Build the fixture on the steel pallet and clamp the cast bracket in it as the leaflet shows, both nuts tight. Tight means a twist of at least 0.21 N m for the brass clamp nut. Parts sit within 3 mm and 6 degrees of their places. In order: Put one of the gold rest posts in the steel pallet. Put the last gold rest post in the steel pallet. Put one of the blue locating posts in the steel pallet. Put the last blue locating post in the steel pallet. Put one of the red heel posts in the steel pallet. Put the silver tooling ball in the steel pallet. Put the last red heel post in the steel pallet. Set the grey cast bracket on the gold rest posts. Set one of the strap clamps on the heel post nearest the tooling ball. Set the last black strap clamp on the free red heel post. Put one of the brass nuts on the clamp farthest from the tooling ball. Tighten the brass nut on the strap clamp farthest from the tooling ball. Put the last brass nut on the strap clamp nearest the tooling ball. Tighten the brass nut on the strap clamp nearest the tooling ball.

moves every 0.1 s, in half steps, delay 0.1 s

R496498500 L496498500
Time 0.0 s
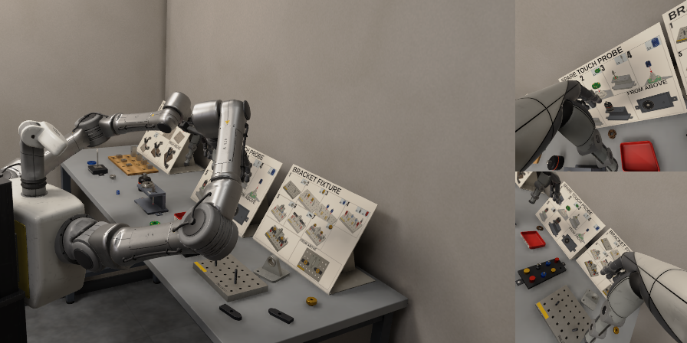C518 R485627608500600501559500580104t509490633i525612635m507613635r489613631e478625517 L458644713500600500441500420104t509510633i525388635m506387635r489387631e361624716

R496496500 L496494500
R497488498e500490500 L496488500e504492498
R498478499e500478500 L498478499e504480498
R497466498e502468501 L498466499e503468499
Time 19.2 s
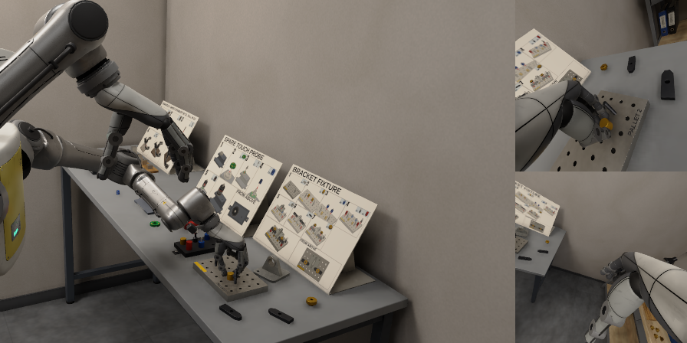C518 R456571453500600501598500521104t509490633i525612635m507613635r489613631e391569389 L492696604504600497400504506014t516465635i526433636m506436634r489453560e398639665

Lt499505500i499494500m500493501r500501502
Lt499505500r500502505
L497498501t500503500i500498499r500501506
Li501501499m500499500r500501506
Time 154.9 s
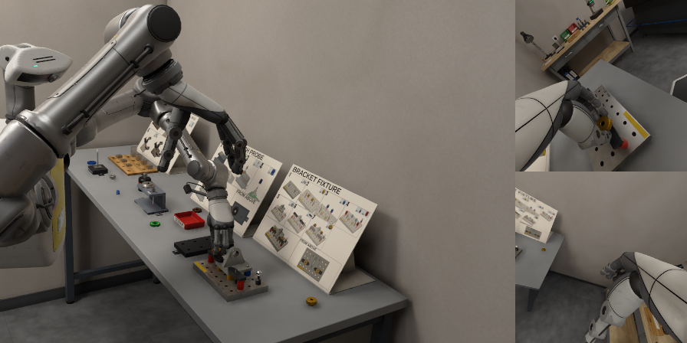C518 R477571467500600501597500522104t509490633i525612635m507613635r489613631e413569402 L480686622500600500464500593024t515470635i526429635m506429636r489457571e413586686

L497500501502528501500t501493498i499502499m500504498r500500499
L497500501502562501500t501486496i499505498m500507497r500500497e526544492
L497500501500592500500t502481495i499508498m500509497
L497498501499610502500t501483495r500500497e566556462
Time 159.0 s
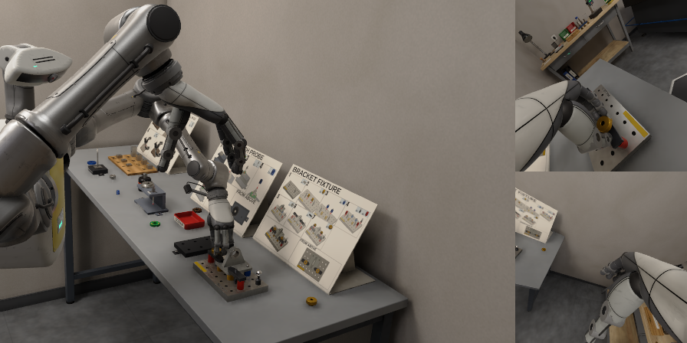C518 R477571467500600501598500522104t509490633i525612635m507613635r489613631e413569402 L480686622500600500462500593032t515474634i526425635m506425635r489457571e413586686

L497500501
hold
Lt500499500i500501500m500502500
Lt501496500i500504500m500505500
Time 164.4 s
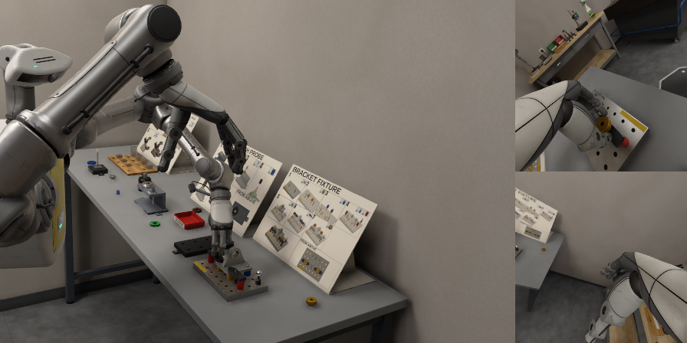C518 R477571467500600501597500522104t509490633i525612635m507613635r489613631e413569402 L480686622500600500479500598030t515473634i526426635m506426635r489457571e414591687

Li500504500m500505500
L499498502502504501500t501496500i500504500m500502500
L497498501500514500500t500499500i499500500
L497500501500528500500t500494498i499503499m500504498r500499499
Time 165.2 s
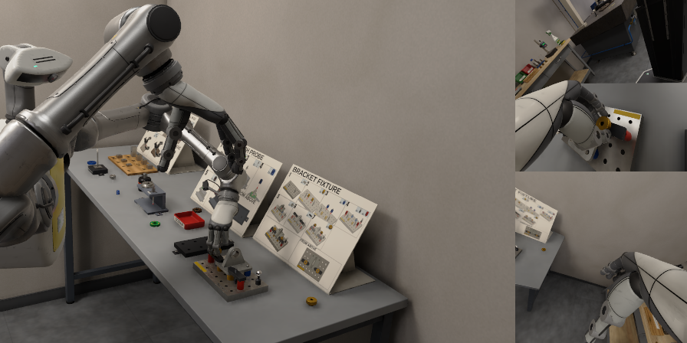C518 R477571467500600501598500522104t509490633i525612635m507613635r489613631e413569402 L480686622501600500527500596022t516468634i525430635m506430635r489457569e420597684

L498498499502606501500t501485496r500500497
L496498500502606501500t501485496r500500497e571516437
L496498500502606501500t501484495r500499497
L496500500502606501500t501484495r500499497e556504440
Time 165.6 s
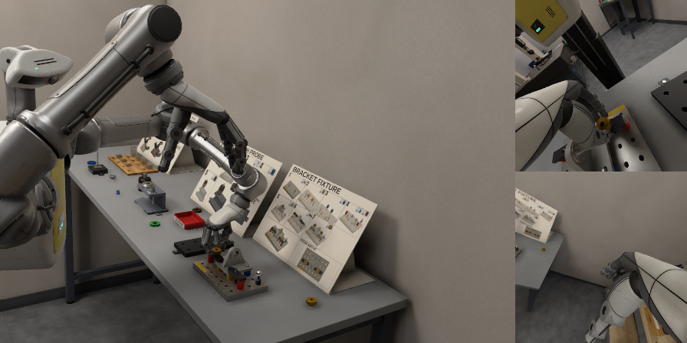C518 R477570467500600501598500522104t509490633i525612635m507613635r489613631e413569402 L481686622500600499591500542022t515469634i525431635m506431635r489456564e437602670

L496500500503606499500t501483495r500499497
L496498500503606499500t501483495m500507497e538496455
L496498502503606499500t501483495r500499498
L496498502503604499500t501483495
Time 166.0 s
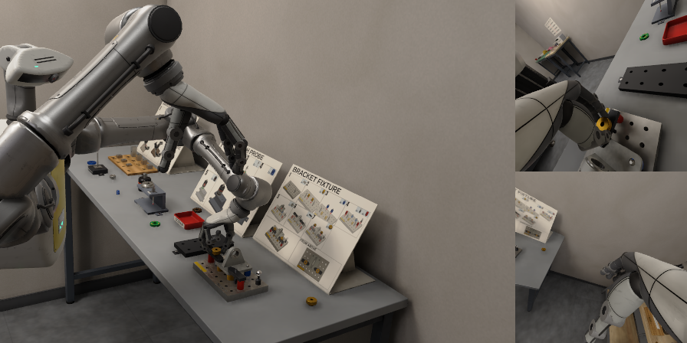C518 R477571467500600501598500522104t509490633i525612635m507613635r489613631e413569402 L481686622500600499595500469022t515469634i525431635m506431635r489455561e443602662

L495498501503588499500t501483495r500498499e512492484
L495498501503568499500t501483495e512482484
L495498501503540499500t501483495
L495498501t501483495
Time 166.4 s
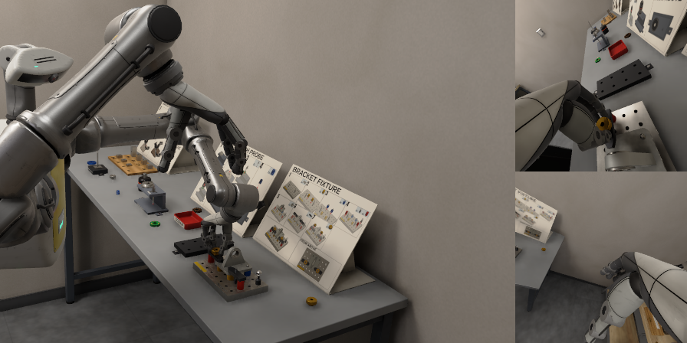C518 R477571467500600501598500522104t509490633i525612635m507613635r489613631e413569402 L481686622500600500570500428022t515469634i525431635m506431635r489453560e445600660

L496498502500504500500t501483495i499506498
Lt501483495
Lt501483495
Lt500487497i499504499m500505499
Lt500496499i500502500m500502500
L495498501501496498500t500501500i500499500m500500499
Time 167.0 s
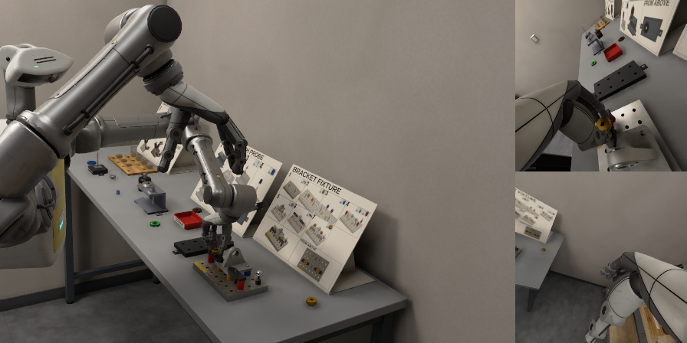C518 R477571467500600501597500522104t509490633i525612635m507613635r489613631e413569402 L481686622499600500567500426022t515469634i525431635m506431635r489453560e445599660

L495498501501488498500m500499500
L496500502500476500500i500499500
L496500502500444500500t500500499i500499500m500498500e501504498
L496500502500412500500t500502500i500497500m500497500
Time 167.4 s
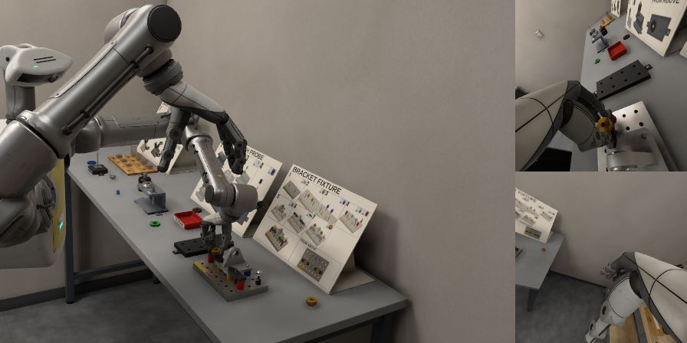C518 R477571467500600501597500522104t509490633i525612635m507613635r489613631e413569402 L480687622500600500576500435026t515472634i526430635m507430635r489453560e445600660

L498498503498394499500e491508516
L498498503498390499500t500501500
L499498502498390499500m500499500r500501501e473506535
L498498503498390499500i500499500m500499500r500502505
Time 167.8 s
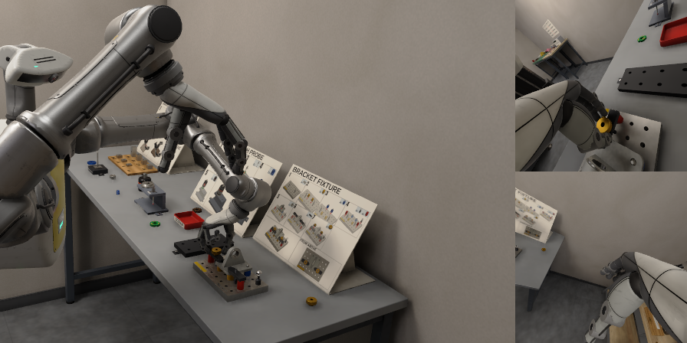C518 R477571467500600501597500522104t509490633i525612635m507613635r489613631e413569402 L480687622500600500600500494030t515474634i526427635m507427635r489453560e443600663

L498498503498390499500t500499500m500499500r500501506e458496549
L496498502497390501500i500499500r500501506
L497498501497392501500r500501505e440486556
L498498503498390499500r500502505
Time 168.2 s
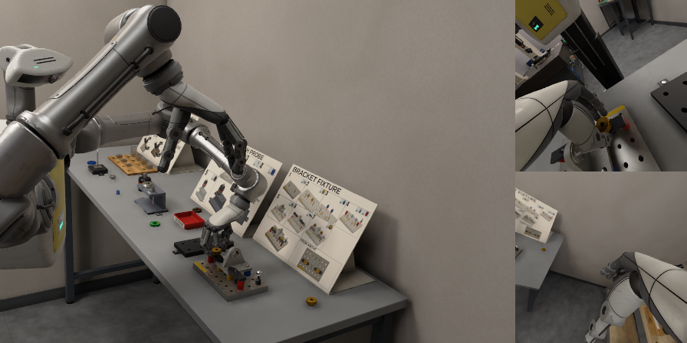C518 R477571467500600501597500522104t509490633i525612635m507613635r489613631e413569402 L480687622500600501575499566031t515473634i526426635m507426635r489455566e433600673

L499496502499390497500e430474554
L496498502498392496500e432466546
L497496501498400496500
L499498502499406497500e461438515
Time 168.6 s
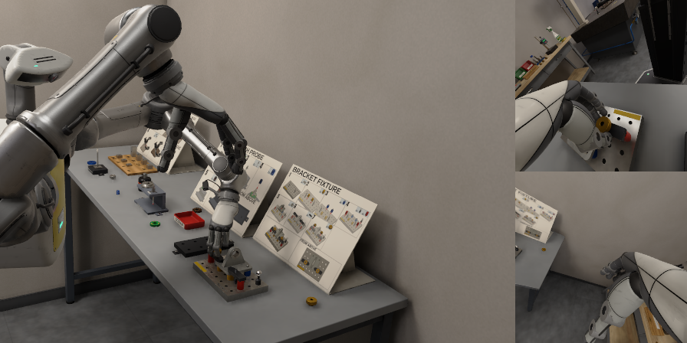C518 R477571467500600501597500522104t509490633i525612635m507613635r489613631e413569402 L480687622499600502507498600031t515473634i526426635m507426635r489457571e420594684

L498498499498424496500
L498496499498446496500
L497496501498464496500e503458488
L497496498498470499500
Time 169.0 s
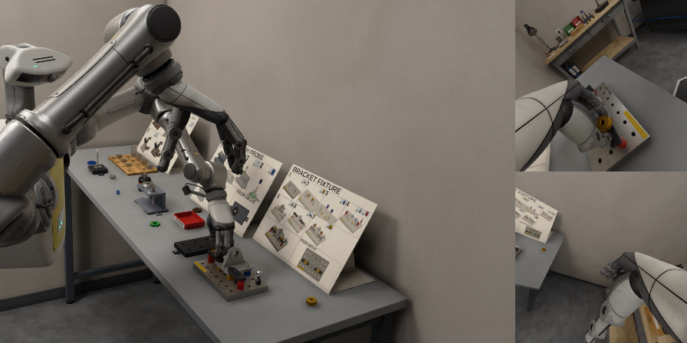C518 R477571467500600501598500522104t509490633i525612635m507613635r489613631e413569402 L481687623499600501454499589031t515473634i526426635m507426635r489457571e415581684

L493500496498472499500m500499500
L494500499498470499500
L496500502499468497500
L497500501501456498500
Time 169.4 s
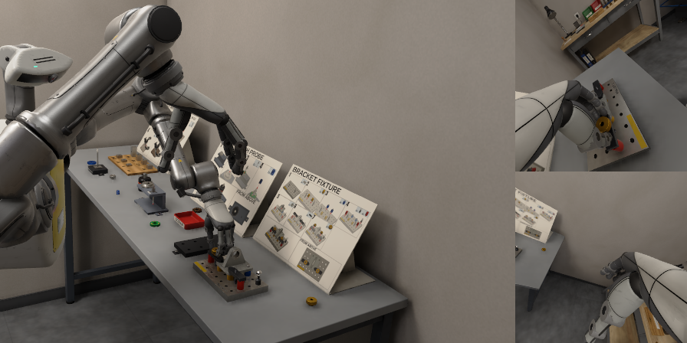C518 R477571467500600501597500522104t509490633i525612635m507613635r489613631e413569402 L480687622499600501436499577031t515473634i526426635m507426635r489457571e410586688

L497500501500430500500
L499498502499412497500
L499498502500416496500e494572503
L498498499499436497500
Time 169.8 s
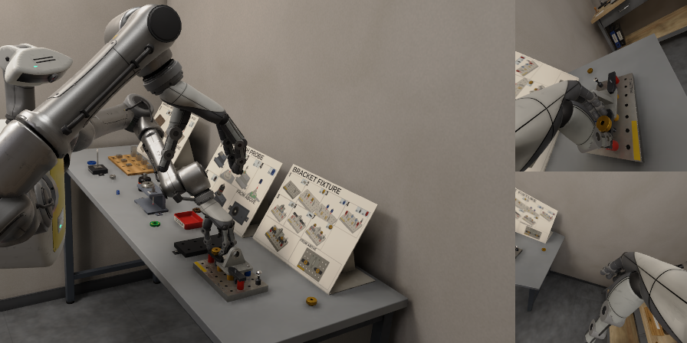C518 R477571467500600501597500522104t509490633i525612635m507613635r489613631e413569402 L480687622498600501409498541031t515473634i526426635m507425635r489457571e402603694

L499498497499466497500
hold
L497500501
hold
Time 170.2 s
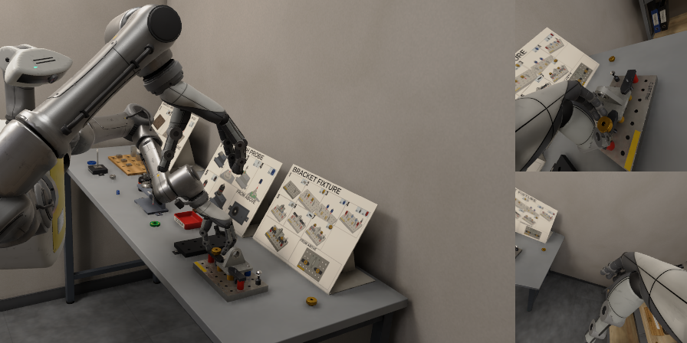C518 R477571467500600501597500522104t509490633i525612635m507613635r489613631e413569403 L480686622500600500401500512031t515473634i526426635m507425635r489457571e402609693

hold
Lm500501500
L498500499501502503500t501496500i500503500m500505500
Li500504500
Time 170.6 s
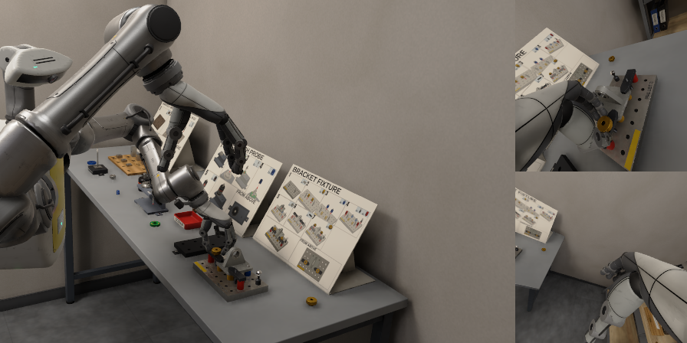C518 R477571467500600501597500522104t509490633i525612635m507613635r489613631e413569402 L480686622500600500401500513031t515473634i526426635m507426635r489457571e402609693

L498498499500504500500t501496500i500504500m500505500
L497498501500512500500t500501500i500501500m500505500
L497498501500528500500t500496499i500501500m500502499
L497500501500556500500t501490498i499504499m500504498r500499498
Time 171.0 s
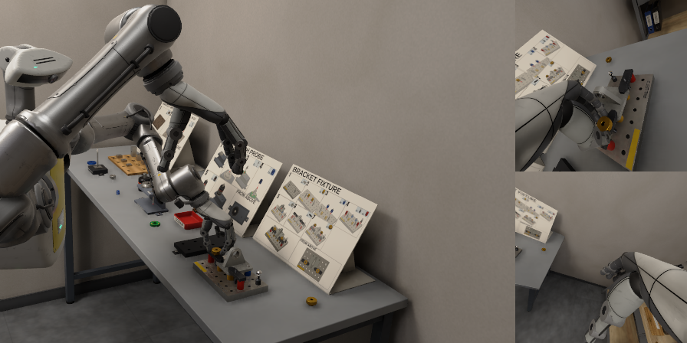C518 R477571467500600501598500522104t509490633i525612635m507613635r489613631e413569402 L480686622499600501402499519025t515471634i526428635m507431636r489457571e403608693

L496500500500580500500t501483496i499507498m500506497r500500497
L497498501498580499500t501484496i499507498m500507497r500500497e524422486
L498498499497566501500t501485496i499509498m500509497r500500497
L497498498499558502500t501485496i499508498r500500497
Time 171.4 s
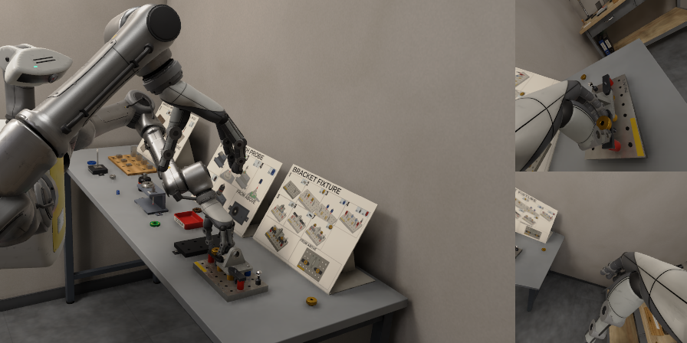C518 R477570468500600501598500522104t509490633i525612635m507613635r489613631e413569402 L480687622500600501424499565022t516468634i526429635m506430635r489457568e403598693

L497498498499550502500t501485496r500500497e573390441
L499498502501540498500t501484495r500500497
L499498502503532499500t501484495r500499497
L496498500502532501500t501484495r500499497
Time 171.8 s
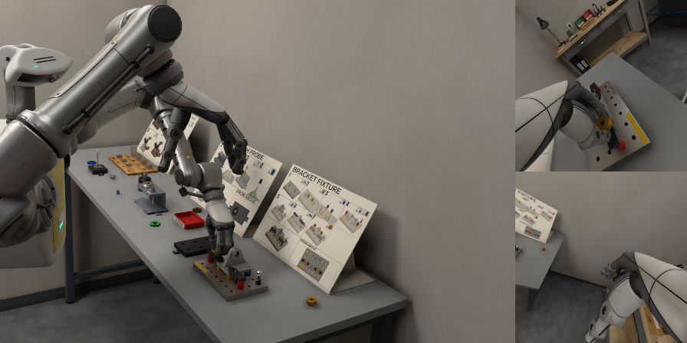C518 R477571467500600501598500522104t509490633i525612635m507613635r489613631e413569402 L481687622501600500449501586021t516468634i526430635m507431635r489456564e415578683

L496498500501534503500t501485496
L497498501501534503500t501484495r500499498
L496498500502542501500t501484496e511540502
L496498500502566501500t501485496r500498499
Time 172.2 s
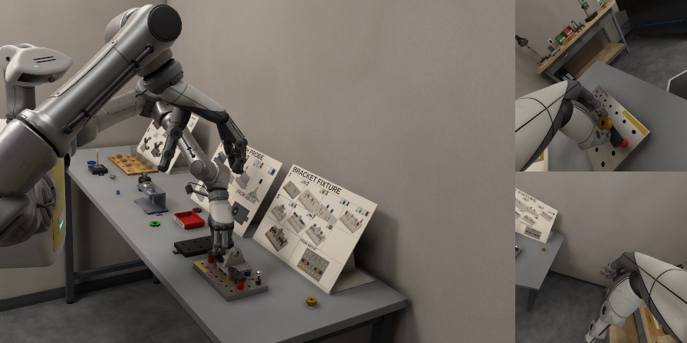C518 R477571468500600501598500522104t509490633i525612635m507613635r489613631e413569402 L481687622500600501471499596021t516468634i526430635m507431635r489455561e415585685

L496498500499588502500t501485496e544554479
L496500500499598502500t501485496
L496500500500600500500t501484495
L496498500502598501500t501484495e569532448
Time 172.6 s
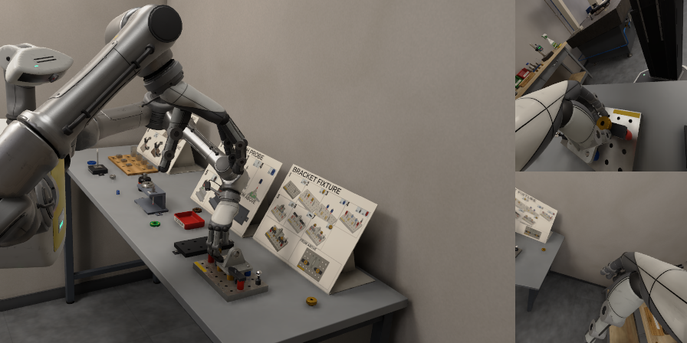C518 R477571467500600501598500522104t509490633i525612635m507613635r489613631e413569402 L481687622501600500532500595022t515468634i526430635m507431635r489453560e422595682

L496498500502592501500t501484495
L496498500502578501500t501484495e557512450
L496498502502558501500t501483495i499506498
L496498502504530500500t501483495m500507497
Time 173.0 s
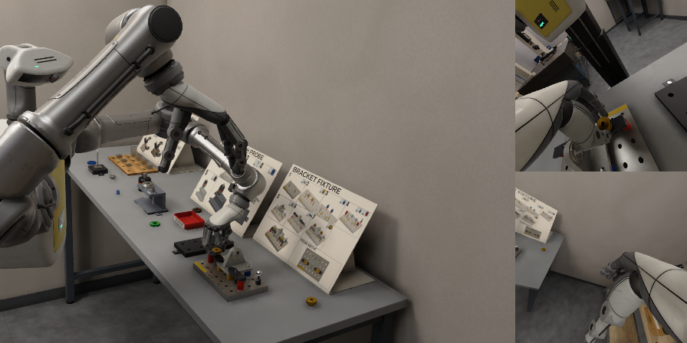C518 R477571467500600501597500522104t509490633i525612635m507613635r489613631e413569402 L481687622501600499580500560022t515469634i526431635m507432635r489453560e433600673

Lt501483495
Lt501483495
L496498502500500500500t501483495
Lt501483495
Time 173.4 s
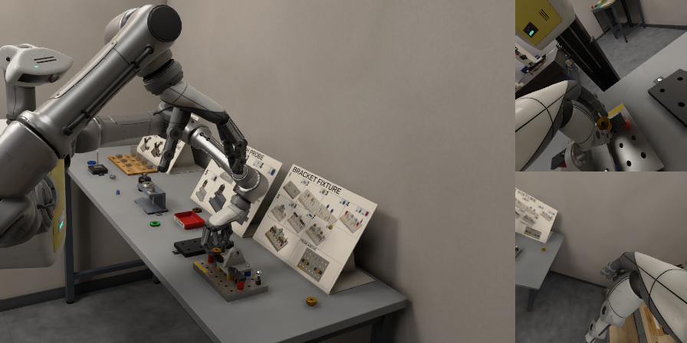C518 R477571467500600501597500522104t509490633i525612635m507613635r489613631e413569402 L481687622500600500585500553022t515469634i526431635m507432635r489453560e436600671

Lt501483495
Lt500489497i499504499m500504498
Lt500498500i500501500m500501500
L495498501503494499500t500501500i500499500m500499500
L496498502503486499500
L496500502500466500500t500500499i500499500m500499500
